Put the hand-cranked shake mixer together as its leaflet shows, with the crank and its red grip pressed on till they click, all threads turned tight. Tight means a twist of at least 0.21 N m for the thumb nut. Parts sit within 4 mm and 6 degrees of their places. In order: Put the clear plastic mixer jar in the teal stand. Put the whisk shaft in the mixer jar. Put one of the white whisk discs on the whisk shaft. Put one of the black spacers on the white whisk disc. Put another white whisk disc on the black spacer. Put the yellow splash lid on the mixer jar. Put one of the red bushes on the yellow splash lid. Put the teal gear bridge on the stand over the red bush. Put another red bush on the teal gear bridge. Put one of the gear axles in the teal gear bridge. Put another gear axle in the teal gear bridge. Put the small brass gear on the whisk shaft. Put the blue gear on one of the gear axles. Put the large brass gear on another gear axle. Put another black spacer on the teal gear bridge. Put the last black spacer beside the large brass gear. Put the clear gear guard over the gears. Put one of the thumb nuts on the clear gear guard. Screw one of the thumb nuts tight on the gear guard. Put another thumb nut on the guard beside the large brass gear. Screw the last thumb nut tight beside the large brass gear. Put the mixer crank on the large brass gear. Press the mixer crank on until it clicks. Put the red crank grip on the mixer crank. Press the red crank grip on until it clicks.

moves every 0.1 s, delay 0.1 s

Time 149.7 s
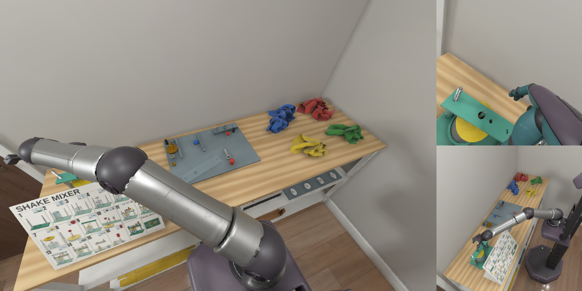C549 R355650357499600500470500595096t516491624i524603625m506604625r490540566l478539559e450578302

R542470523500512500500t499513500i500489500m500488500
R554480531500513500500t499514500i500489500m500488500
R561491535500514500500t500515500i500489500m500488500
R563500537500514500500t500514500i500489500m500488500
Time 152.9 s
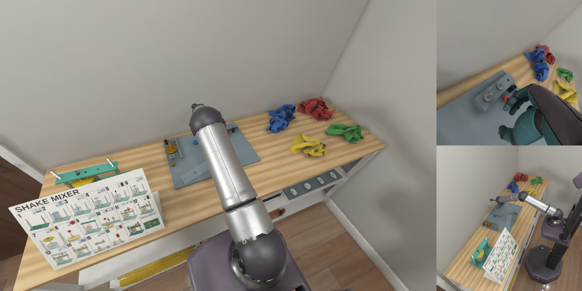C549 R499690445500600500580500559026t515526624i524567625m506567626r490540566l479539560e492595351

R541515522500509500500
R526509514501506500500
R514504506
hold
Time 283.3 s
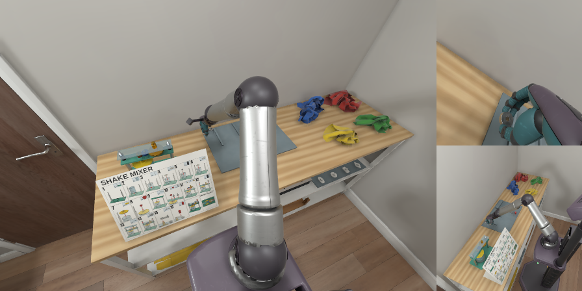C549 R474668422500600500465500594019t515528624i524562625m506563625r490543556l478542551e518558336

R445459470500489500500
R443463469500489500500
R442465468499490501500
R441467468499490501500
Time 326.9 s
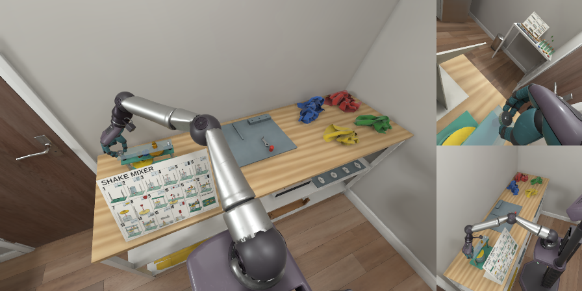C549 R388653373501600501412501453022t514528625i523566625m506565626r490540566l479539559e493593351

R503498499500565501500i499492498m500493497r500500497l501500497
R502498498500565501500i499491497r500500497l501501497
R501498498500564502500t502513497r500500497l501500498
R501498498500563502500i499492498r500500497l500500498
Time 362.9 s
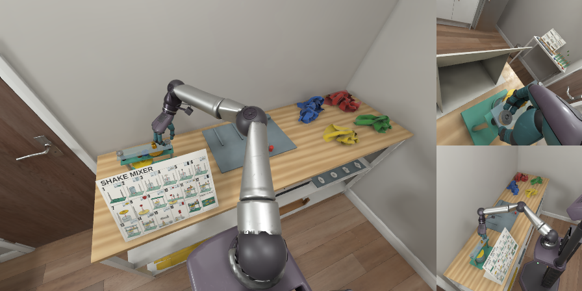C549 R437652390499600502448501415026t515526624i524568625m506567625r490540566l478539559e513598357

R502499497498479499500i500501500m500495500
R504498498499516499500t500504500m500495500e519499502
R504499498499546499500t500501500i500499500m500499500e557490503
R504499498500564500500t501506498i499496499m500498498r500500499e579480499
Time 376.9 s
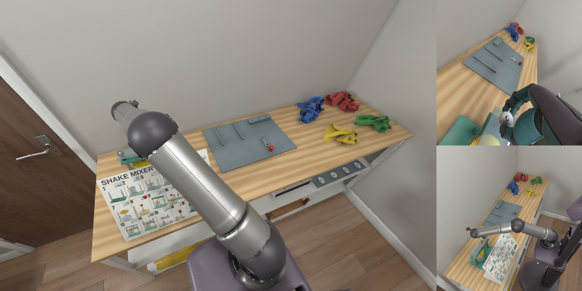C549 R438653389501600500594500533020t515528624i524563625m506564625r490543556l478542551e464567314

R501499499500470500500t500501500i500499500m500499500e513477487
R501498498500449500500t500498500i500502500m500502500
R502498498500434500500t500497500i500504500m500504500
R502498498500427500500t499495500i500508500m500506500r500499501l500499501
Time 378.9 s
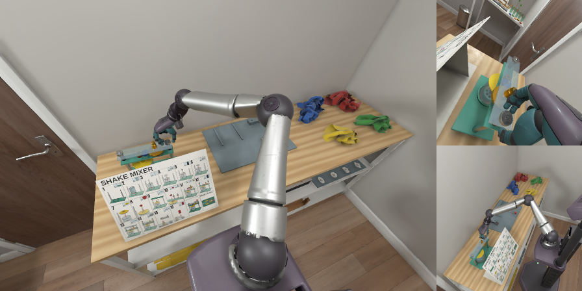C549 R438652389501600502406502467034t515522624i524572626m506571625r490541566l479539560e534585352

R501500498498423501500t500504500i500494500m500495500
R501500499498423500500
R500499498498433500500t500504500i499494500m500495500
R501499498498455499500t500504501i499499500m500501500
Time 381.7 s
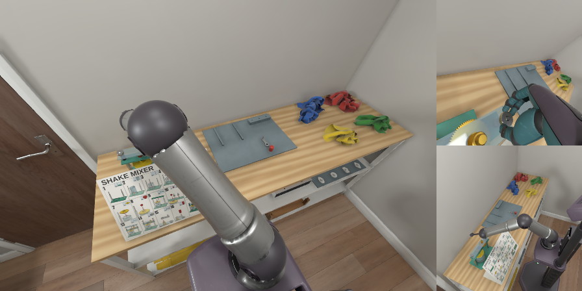C549 R438653390500600501575499566020t514529624i524563625m506565625r490543556l478541551e469559308

R502499499500544500500t502515496i499496499m500495498
hold
Ri498495498
R502499499499503500500
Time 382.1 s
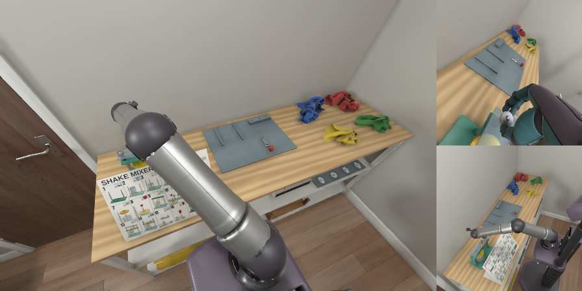C549 R438653389501600501594499534020t514530624i524563625m506566625r490543556l478541551e464567313

hold
hold
hold
R503499499500477500500t501507498i500497499m500497499
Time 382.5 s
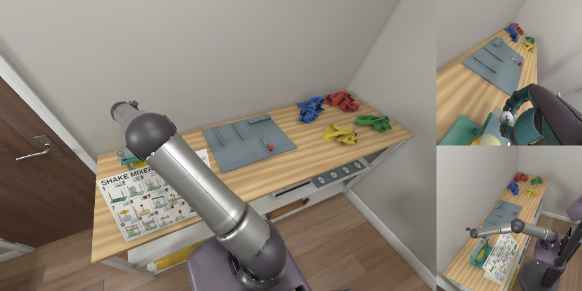C549 R438653389501600500595499533020t515530624i524564625m506566625r490543556l478541551e464567313

R503499499500454500500t500501500i500499500m500499500
R503498498500435500500t500498500i500502500m500502500
R503499498500427500500t499497500i500505500m500505500
R502499498500423500500t498495499i500506500m500506500r500499502l500499501e548458488
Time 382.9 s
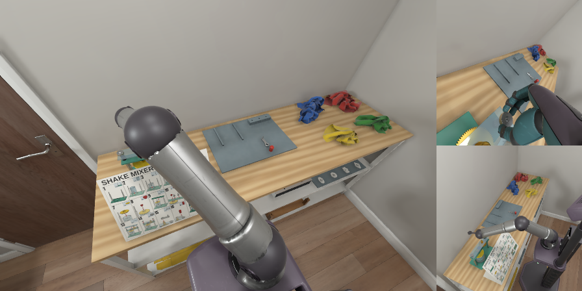C549 R438653390501600501563499578026t516526625i524566625m506568625r490543556l478541551e471556307

R502499498500423500500t498496499i500505500m500503500r500497503l500499503
R501498498500429500500t499497500r500497504l501498504
R500498497500436500500r500499506l501499505
R500498498500442501500t500500501r500500505l501499503
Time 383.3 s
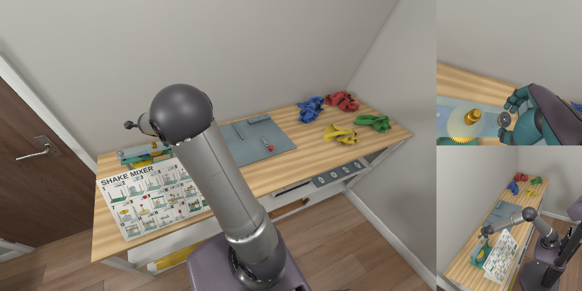C549 R438653390501600500491501600034t514521624i524571625m506571625r490540561l479539555e487546308

R501498499501446501500m500501500r500499503
R502497500501449501500r500500502l500500502e571505545
R502497501501450502500r500500502e576516550
R501497500501449502500
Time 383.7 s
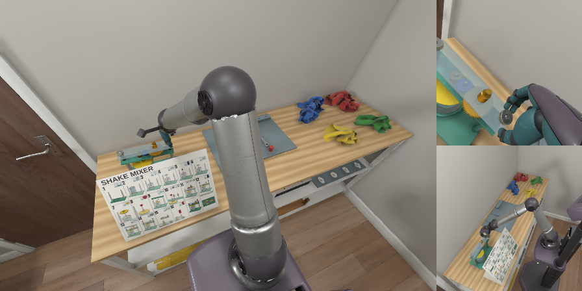C549 R438654389503600499439502579034t515522625i524571625m506572625r490540565l478539558e506547321

R501496501500448503500r500500501l500500502
R501496501500446503500i500501501
R502496501500440503500
R502497501500433503500
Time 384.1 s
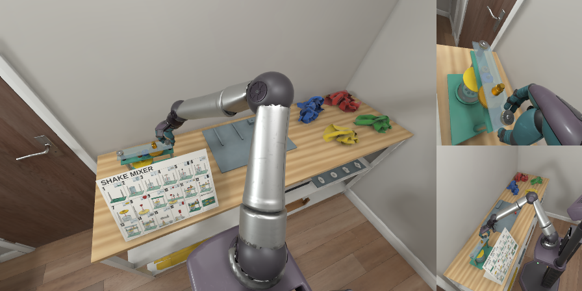C549 R438654389502600500406502533034t515522625i523571625m506572625r490540566l478539560e530562339

R502497501500427503500
R502497501499424502500
R501497501499423502500
R501498500498422501500t500507500i500494500m500496501
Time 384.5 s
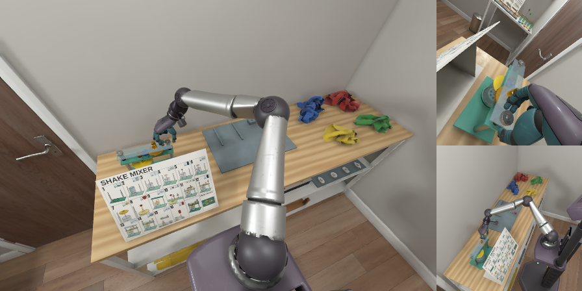C549 R438653389501600502410502456035t515522625i523572626m506572625r490540566l478539560e531587353

R500498500498422501500
R500499499498426501500t500507499i500494499m500495500
R500498498498446501500t500506499i500498499m500494499
R502498498498472500500m500494500
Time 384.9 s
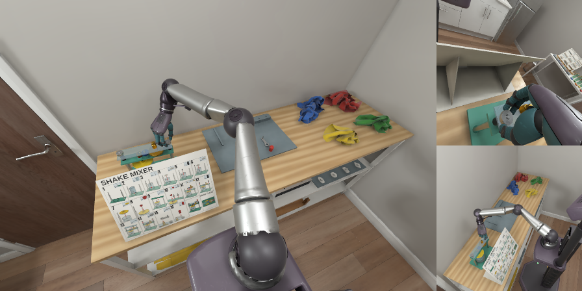C549 R438653389500600501467501405022t515529624i524567625m506566625r490540566l478539560e508598356

R503498498499509500500t500503499i500497499m500499499e510501502
R503498499500540500500t501508497i499495499m500498498r500500498l501500498
R503499499500562500500t501511497i499494499m500497498r500500497
R503498498500572501500t502512497m500495498r500500497l501500497e581468492
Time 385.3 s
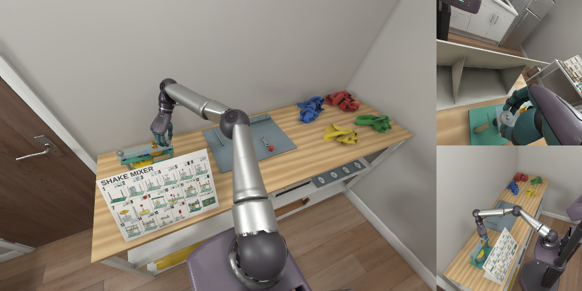C549 R438653389501600501446501416021t514530624i524566625m506566625r490540564l479539558e516596357

R503498498500576502500t503512497i499493499m500494498r500500497
R502497499500577502500t503513496i499493498r500500497l501500497
R502496499500578502500r500500497
R502497499501577502500r500500497l500500498
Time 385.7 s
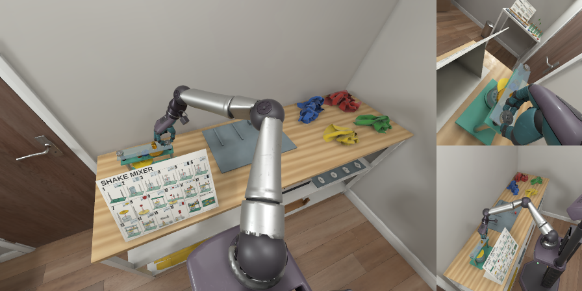C549 R438653389502600500402502482020t514531624i524566625m507566625r490540560l479539555e535580350

R501496499501571503500r500501497l500500498
R501496499502563503500
R501496500502557502500l500501498
R501496500502554502500t504512496r499501498e422447438
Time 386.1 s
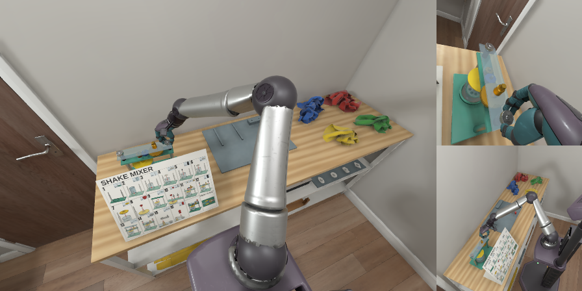C549 R438654389502600500414502551020t514531624i524566625m507566625r491541558l479540553e523555333

R501495500502551502500e421462440
R501496500502550502500e426476445
R501496500502550501500t503512497r500502499l500501499e429487449
R501496500502552501500
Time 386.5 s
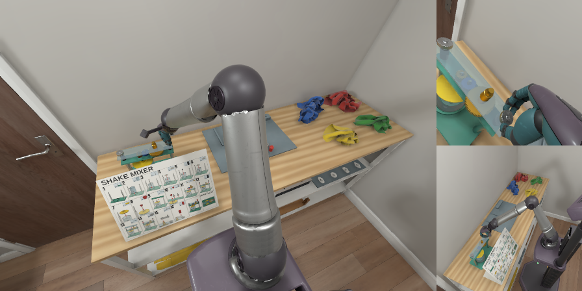C549 R438654389501600499454501589020t515531623i524566625m507565625r490542556l478541552e500545316

R500496500502554500500
R500497499502561500500
R500497499502568500500
R500498499502573500500
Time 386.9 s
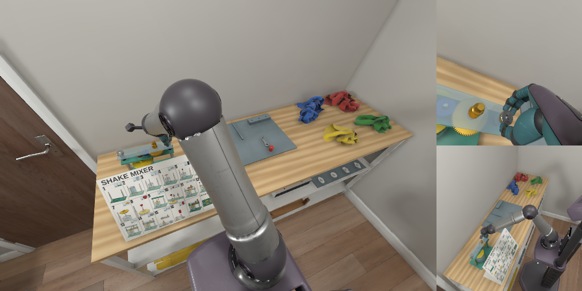C549 R438653389500600499515501599020t515530624i524566625m507565625r490543556l478541551e482548307

R500498500502576499500
R501498500501577499500
R501498500500573499500
R501498500500553499500
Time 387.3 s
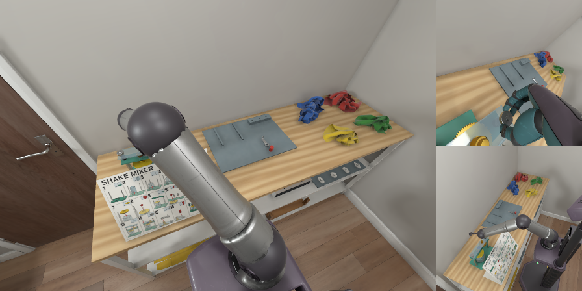C549 R438653389500600500582500557020t514529624i524565625m506564625r490543556l478541551e467561310

R501498500500531500500t504515496m499497499l500501500
hold
hold
hold
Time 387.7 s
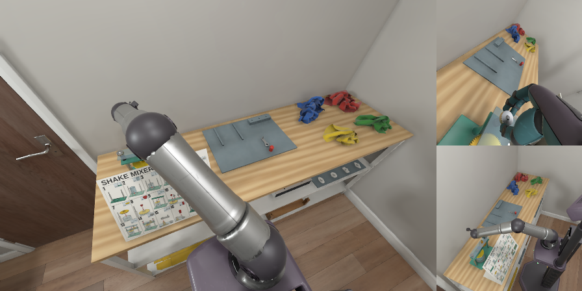C549 R438653389500600500594499533020t515530624i524565625m506565625r490543556l478542551e464567313

R502498500
R502498500500496500500t503510497i499495499
R502498500500477500500t501503500i500498500m500499500
R502498499500455500500t500499500i500501500m500501500
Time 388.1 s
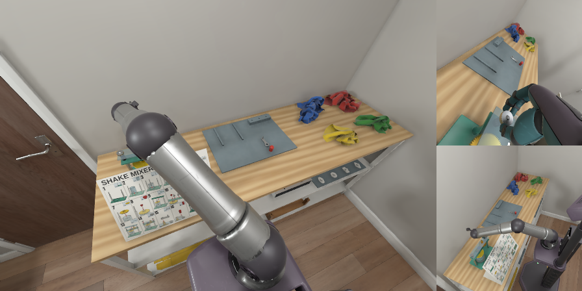C549 R438653389501600500592499538020t515529624i524565625m505565625r490543556l478542551e465566313

R502497499500437500500t500497500i500503500m500504500
R502497498500428500500t500496500i500506500m500505500
R502498497500424500500t499495499m500505500r500498504l501498502
R502498497500424500500m501503500r500499504l500499503
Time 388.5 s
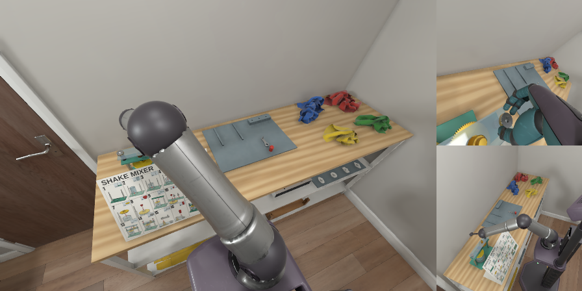C549 R438653390501600500545500589031t515523625i524570625m505570625r490542557l478542551e475552306

R501498497501430500500r500498507l500499504e553473508
R501498498501437500500l500499503
R501498498501442501500t500501500r500500503l501498504
R501498499500446501500r500500502l501499504e564497538
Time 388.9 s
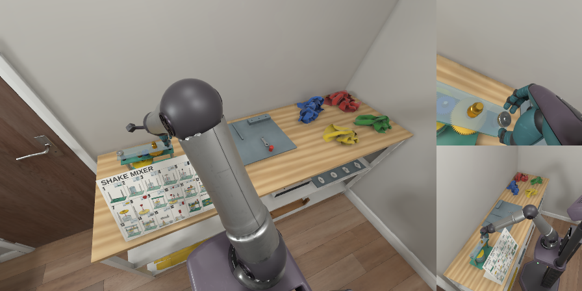C549 R438653390502600500475501597034t515522624i524571625m506571625r490541563l478539556e491545310

R502498500500449501500r500500502l501499503
R502497500501451501500l500500502e575516550
R502497501501450502500r500500501l500500501
R501496500500449503500r500500501
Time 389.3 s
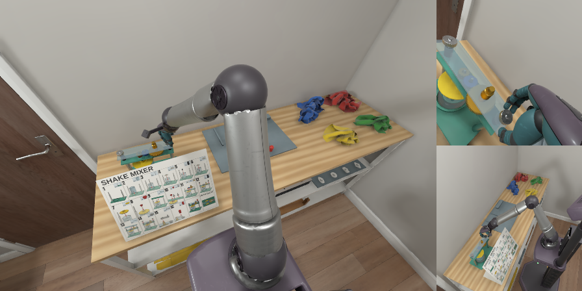C549 R438654389503600500428502570033t515523624i524571625m506571625r490541565l478539560e513549325

R501496501499447503500
R502496501499440503500i500501500e569578560
R502497501499433502500e546587556
R502497500499427503500
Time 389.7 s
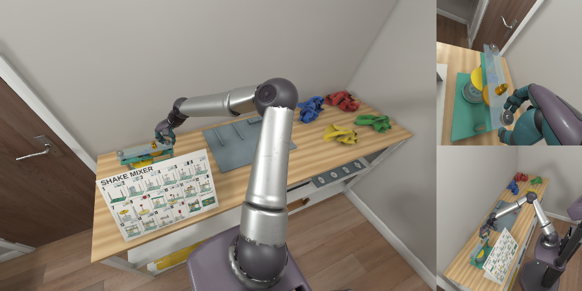C549 R438653389502600501401502515033t515523624i524571625m506571625r490541566l478539560e534569344

R501497500499424502500
R501498500498423502500
R500498499498423501500t500504500i500496500m500496500
R500499498498423501500
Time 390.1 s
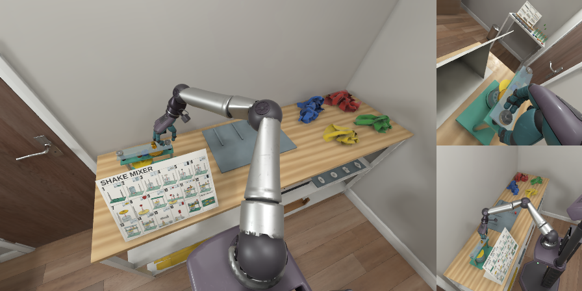C549 R438653390501600502422502438032t515523624i524571625m506570625r490541566l478539560e526591355

R500499498497426500500i500496500m500496500
R501499497497446500500t500503500i500496500m500495500
R501499497498472499500i499500500m500501500
R503499497499509499500t500503501i500501500m500502500e510502502
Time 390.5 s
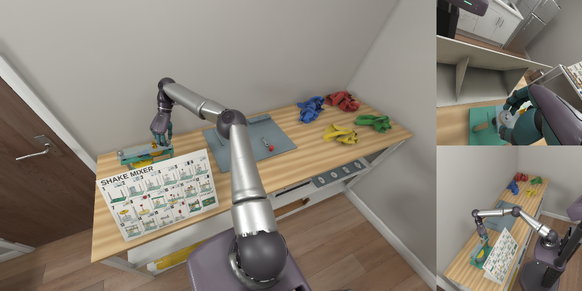C549 R438653389499600500474500403024t515528624i524568625m506566625r490541566l478539560e506599356

R503499498500540500500t500503501
R503499498500561500500t500504500
R503499498500572501500t500506500
R502498498499576502500t500502500i500499500
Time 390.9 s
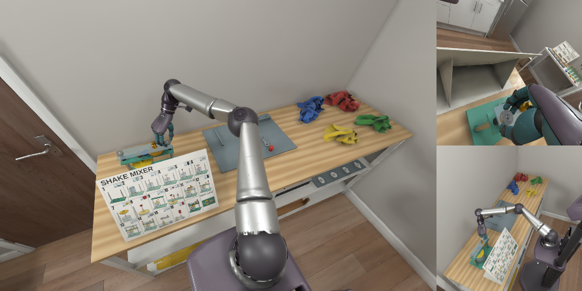C549 R438653389501600502430502428023t514530625i524569625m506569625r490541566l478539560e523593356

R502497498499577502500t501507498i499496499m500497499r500500499l500500499
R501497498500577503500t502511496i499494499m500494498r500500497l501500497e534433463
R501498498500576502500t502514495i499492498m500493498
R500498498501570503500t503513496r500500497l501501497
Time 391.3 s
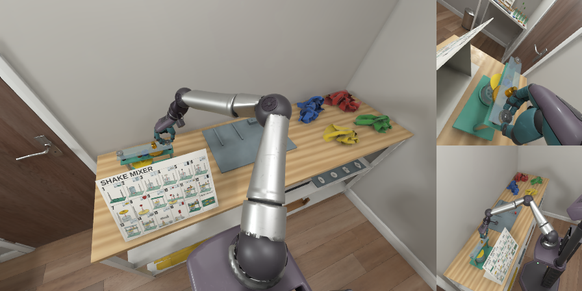C549 R438653389502600501400502503019t513533624i524568625m506566624r490540563l479539557e535573346

R500497498501564502500r500500497l501501497
R499497499501558502500t504514496r500500497
R499496499501554502500r500500497l500500498e421446438
R499496499502551502500r500500497l500500498e421462440
